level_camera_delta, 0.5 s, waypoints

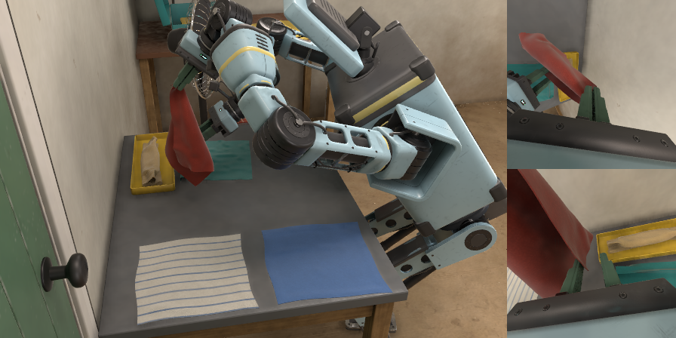R -173 633 1174, -81 54 -23, -24 4 97, 30. L -184 438 1096, -63 76 15, -78 -63 -5, 2. Base. Camera 1554, -1 53 85, 100 2 0

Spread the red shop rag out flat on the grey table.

R501500498500500500488 L500500500500500500501 B501500500
